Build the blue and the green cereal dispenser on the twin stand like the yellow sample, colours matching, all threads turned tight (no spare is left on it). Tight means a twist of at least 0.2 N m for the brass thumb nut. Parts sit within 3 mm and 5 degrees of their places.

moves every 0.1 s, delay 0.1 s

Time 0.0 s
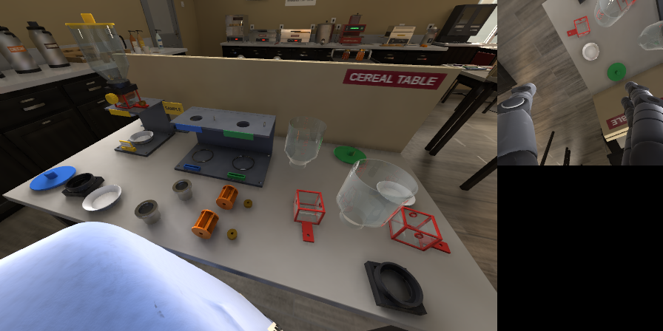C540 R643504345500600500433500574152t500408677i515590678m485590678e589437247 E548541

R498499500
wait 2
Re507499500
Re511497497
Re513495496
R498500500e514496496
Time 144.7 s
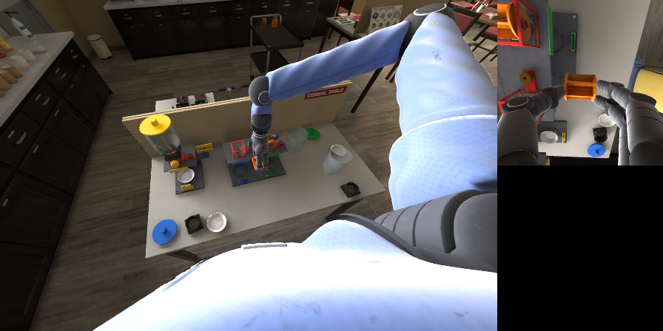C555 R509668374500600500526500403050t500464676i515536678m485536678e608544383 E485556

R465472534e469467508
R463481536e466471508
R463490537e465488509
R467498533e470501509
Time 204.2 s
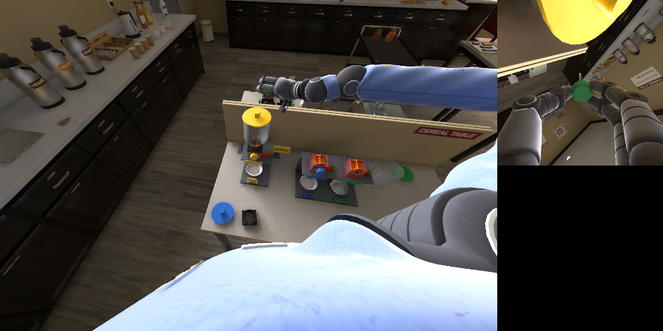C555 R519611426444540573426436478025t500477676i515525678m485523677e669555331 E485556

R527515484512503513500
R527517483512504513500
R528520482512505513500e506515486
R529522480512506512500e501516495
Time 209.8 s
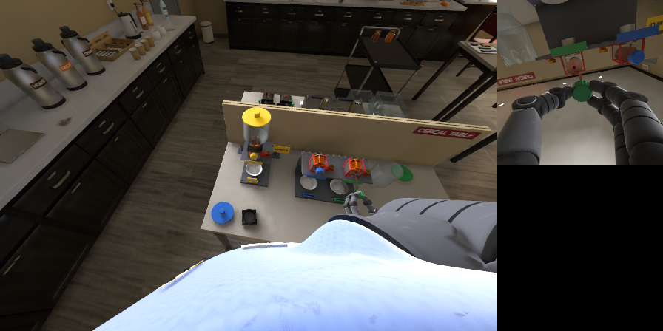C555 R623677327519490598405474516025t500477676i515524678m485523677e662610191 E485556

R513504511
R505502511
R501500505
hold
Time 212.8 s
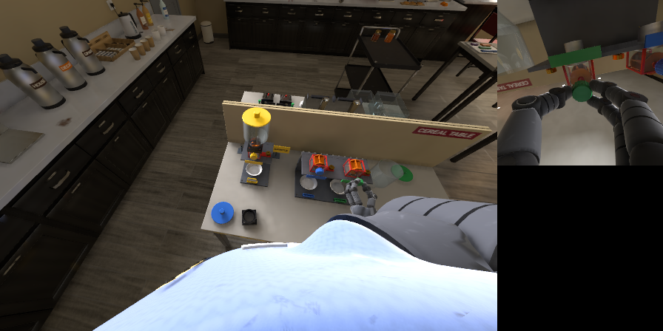C555 R630680346517491598404474514025t500477676i515524678m485523677e664614198 E485556

R502499516499500500500
R501499512
R500499509
R500499508
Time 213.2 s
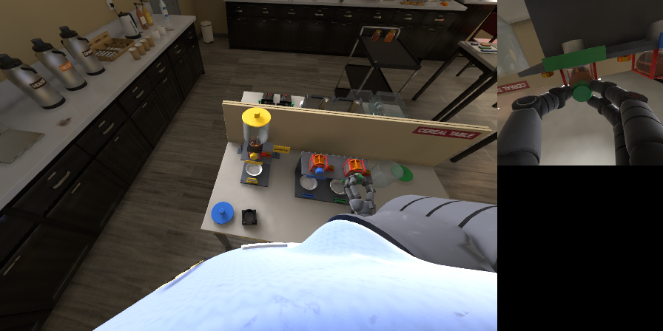C555 R631680353517491598404474514025t500477676i515524678m485523677e666616203 E485556

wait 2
Rt500510497i500491497m500493498
R499499503t500501500i500499500m500499500
Rt500498500i500501500m500501500
Rt500497500i500502500m500503500
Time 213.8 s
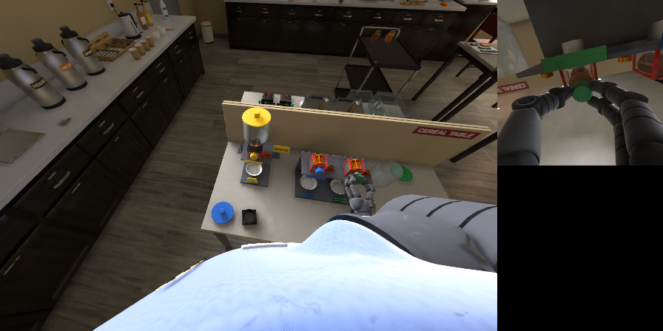C555 R631680354517492598404474514026t500476676i515525678m485523677e666616205 E485556

Rt500497500i500504500m500504500
Rt500492500i500508500m500509500
Rt500486500i500513500m500513500
R498499498t500488500i500510500
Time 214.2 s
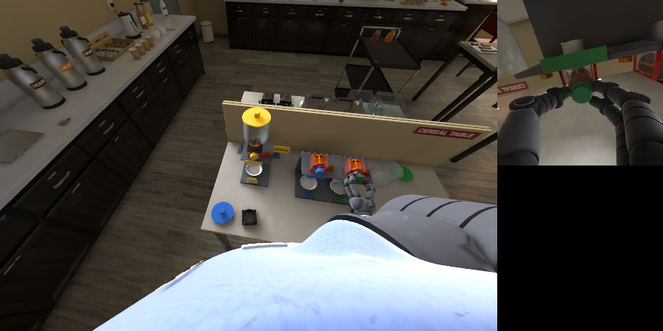C555 R631680354517492598404474514035t500471676i515529678m485528678e666616204 E485556

R497499490t500493500
R495498482
R488493480
R479487483501499501500
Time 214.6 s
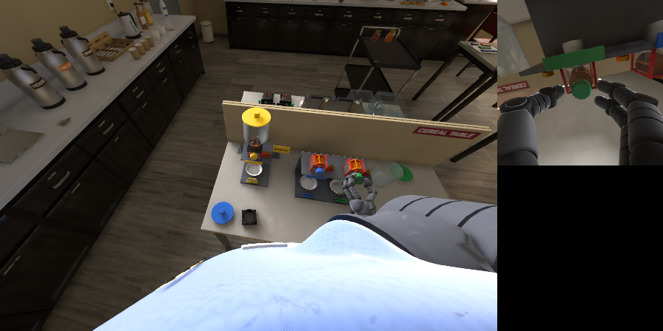C555 R630680350517492598404474514056t500460676i515539678m485538678e665615202 E485556

R469478491503498506500e496501493
R462470500505497511500e494507496
R462465512507496514500e497511505
R466465522507495515500
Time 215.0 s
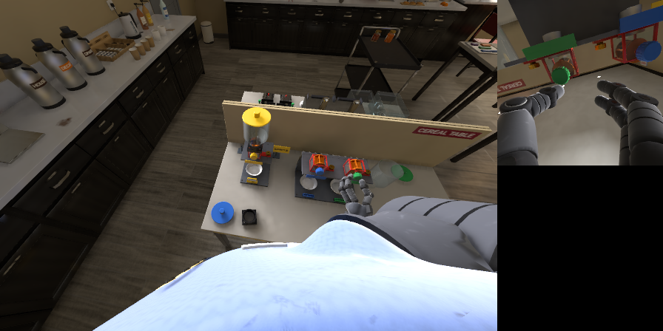C555 R618671346515490598407465511057t500460676i515539678m485538678e663615198 E485556

R472467532507493515500
R475469539507491515500
R478473544505490513500e511507537
R480477546503490512500e514503542
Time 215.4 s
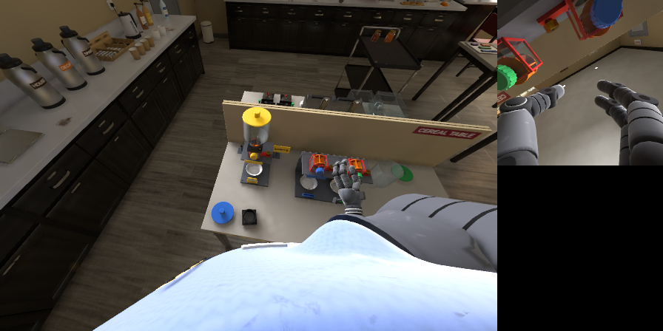C555 R606657358510483598417445499057t500460676i515539678m485539678e664621205 E485556

R479480548501489510500e517498546
R477484549498488508500e519493548
R476488548493488504500e522483551
R475492547490489501500e525475555
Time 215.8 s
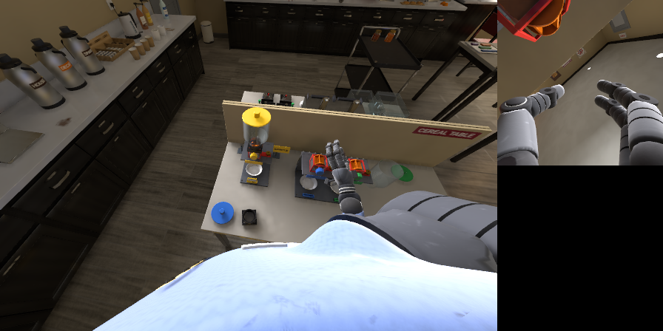C555 R597649378498481598427433486057t500460676i515539678m485539678e669623223 E485556

R474496544487490499500
R474500539484491497500
R476504533482491495500
R478506529482492494500
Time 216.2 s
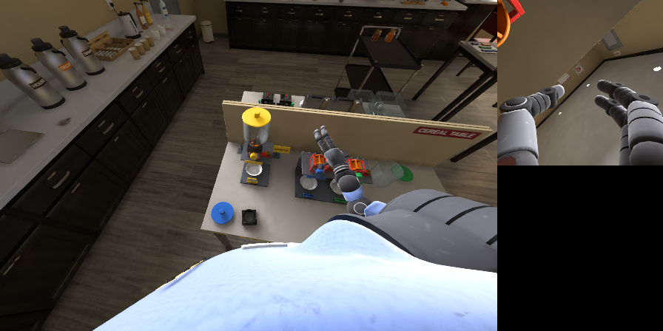C555 R585648398483501598429430488057t500460676i515539678m485539678e680610251 E485556

R480508525482494493500e519446560
R481509522482495493500
R482511519481496493500
R483511517482496493500e506453550
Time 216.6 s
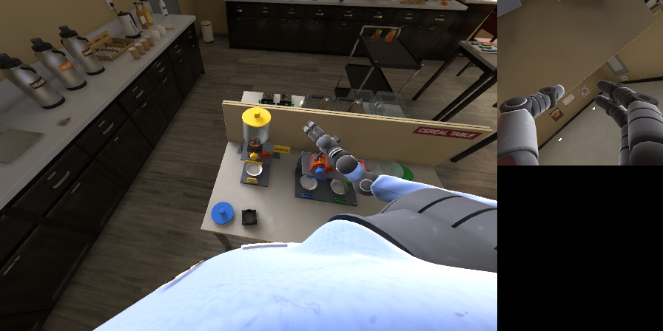C555 R577652408476524594424435497057t500460676i515539678m485539678e684597268 E485556

R487509512485497494500e502465538
R491508508488498495500
R492507506489498496500
R492507506489498496500
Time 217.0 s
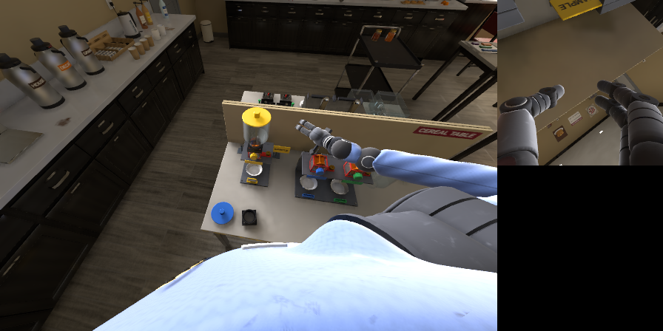C555 R572658414476545586419442508057t500460676i515539678m485539678e685586283 E485556

R492506506490498496500
R493506506490498497500
R493506505490499497500
R493507505490499497500
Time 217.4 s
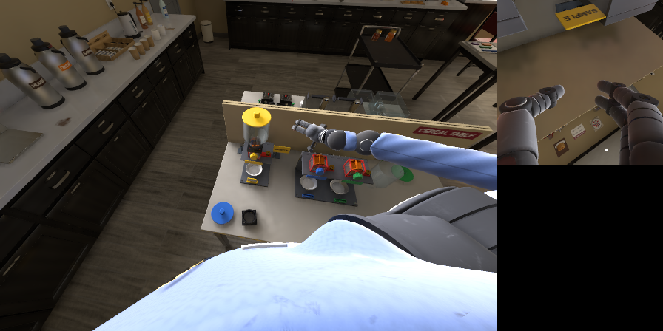C555 R569662417477559577416448514057t500460676i515539678m485539678e682589291 E485556

R492507505491499496500
R492507505490499496500
R492507505490499496500
R492507505490499496500
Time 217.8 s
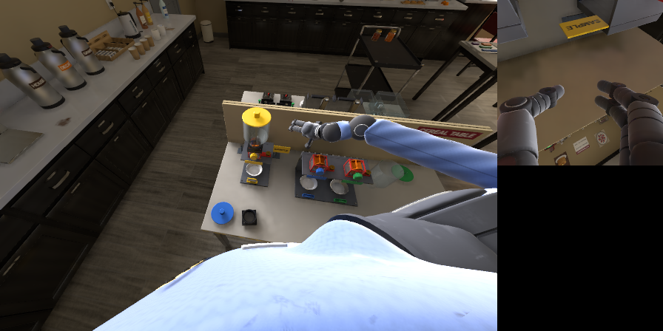C555 R566666419479568570413454519057t500460676i515539678m485539678e678597297 E485556

R492509505489499496500
R492509506488500496500
R491510506488500496500
R490512506487499495500
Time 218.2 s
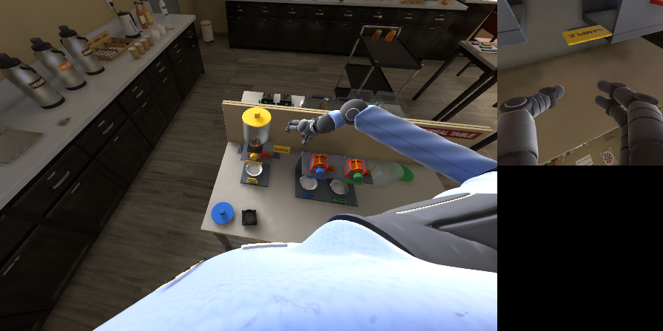C555 R564670421482579559411462524057t500460676i515539678m485539678e670608308 E485556

R490514506486500494500
R490514506486500494500
R491511505488500495500
R492509503490500496500e479501529
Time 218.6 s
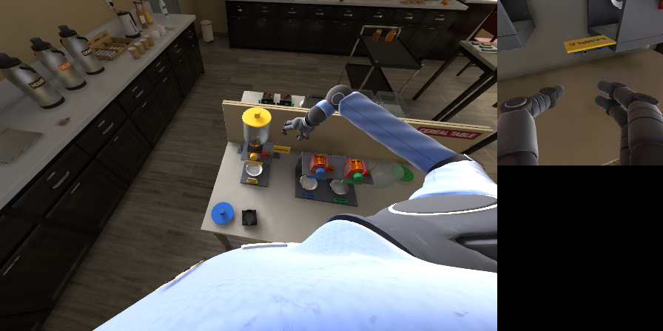C555 R561677424487589543408473530057t500460676i515539678m485539678e657616323 E485556

R492509502491500497500e487487528
R493509503492500496500e491477530
R493510503492500496500e491473530
R493510503491500497500e490473529
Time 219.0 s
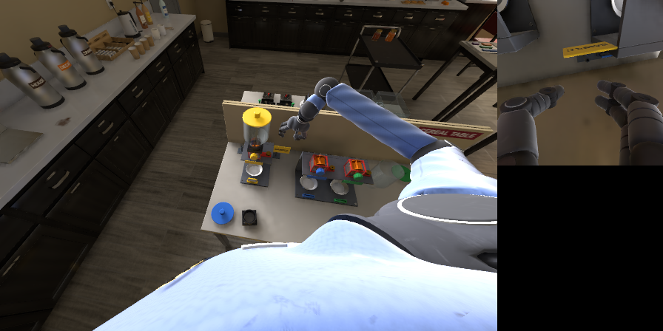C555 R558682425492595531407482533057t500460676i515539678m485539678e650612336 E485556

R493510503491501497500e488474528
R494510503491501497500e486476528
R493513504490500497500e482476530
R492516505489500496500e476478532
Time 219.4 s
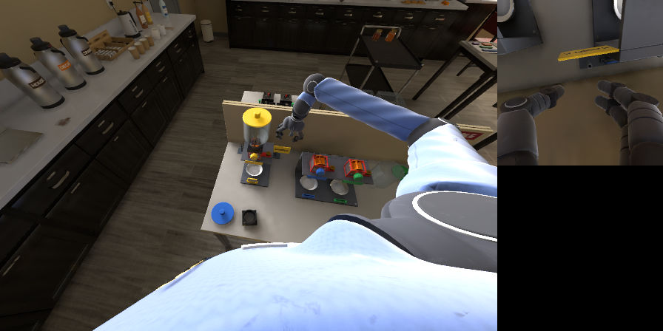C555 R556687426497598519407490535057t500460676i515539678m485539678e645601348 E485556

R491519505491500497500e476483528
R490521504495500498500e482490519
R492521502e487494513
R493517502e491494509
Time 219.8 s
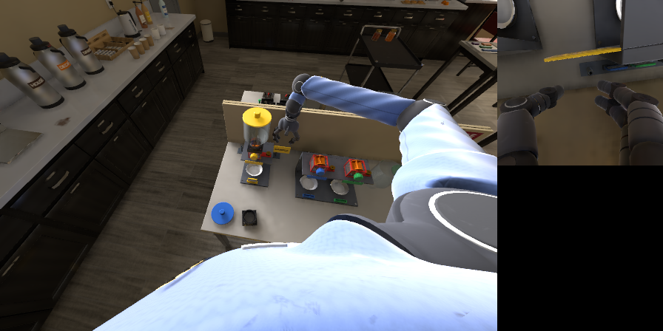C555 R552698429501600506407499536057t500460676i515539678m485539678e635593360 E485556

R495511501e494495506
R497504499500500500500
R499499499
hold
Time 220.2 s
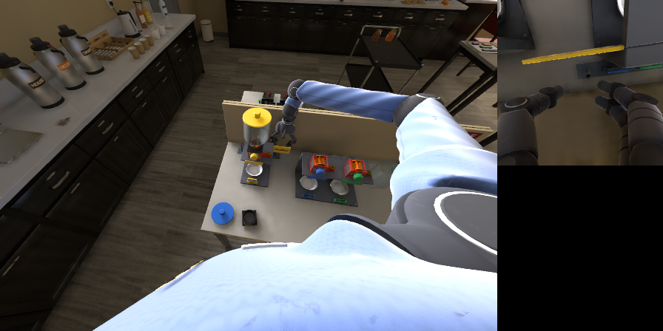C555 R551702429501600506407499536057t500460676i515539678m485539678e633591362 E485556

hold
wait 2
R500497497
hold
hold
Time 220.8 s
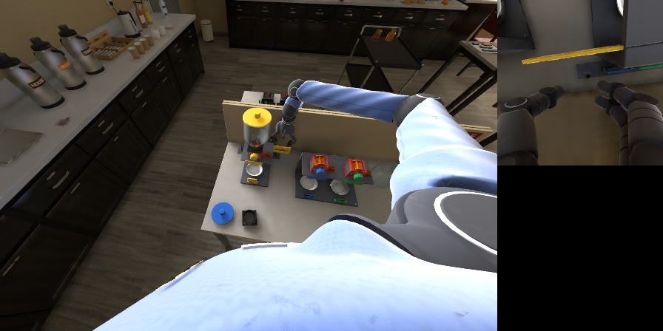C555 R551702429501600506407499536057t500460676i515539678m485539678e633591362 E485556

hold
R491501500499500500500e492498507
R482504501e485492514
R475507502498501501500e479487519
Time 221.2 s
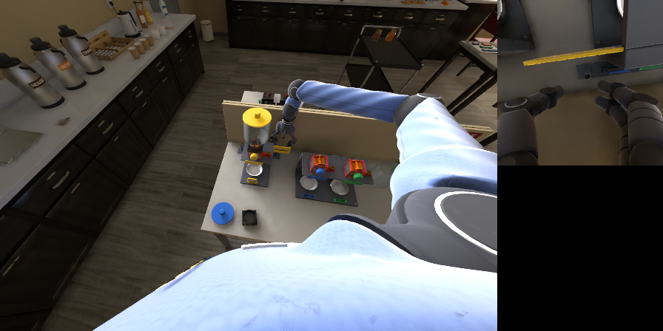C555 R549703429501600505407499536057t500460676i515539678m485539678e630589365 E485556

R471507503497501501500e474484522
R470505503497500501500e472488521
R470503504e473497517
R470501504499500500500e473503514
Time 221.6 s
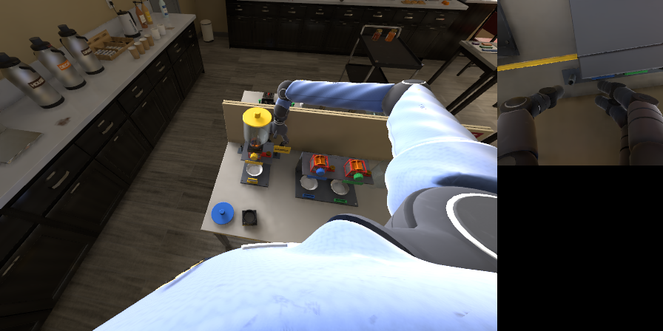C555 R539706430500600501407500537057t500460676i515539678m485539678e622585371 E485556

R470499503
R468498504
R468499504500500500500
R469498504499500500500
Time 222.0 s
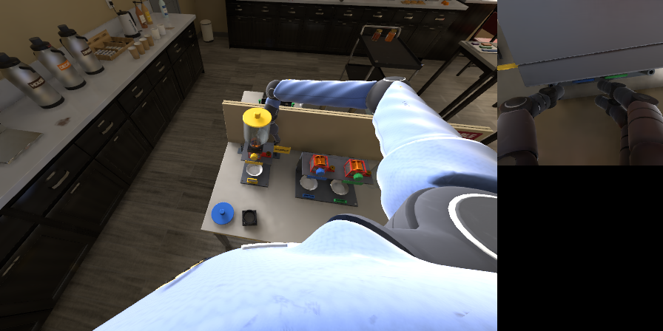C555 R526707433500600500407500537057t500460676i515539678m485539678e611586377 E485556

R470498504e473497512
R473497504e473488514
R476495505e477490511
R481494505e482497507
